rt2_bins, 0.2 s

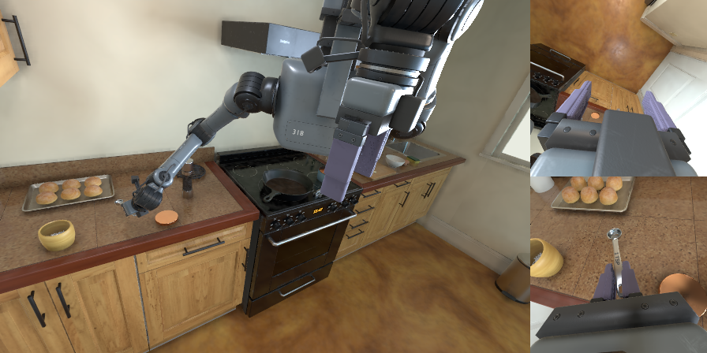R 155 -661 1024, -37 -67 -65, -88 47 2, 16. L 558 1 1526, 0 -1 -100, 86 -51 1, 94. Base. Camera 871 -86 1669, -88 -8 -47, -16 98 13

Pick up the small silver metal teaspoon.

0 158 111 143 147 120 146 255 128 128 128 128 128 128 0 128 128 128
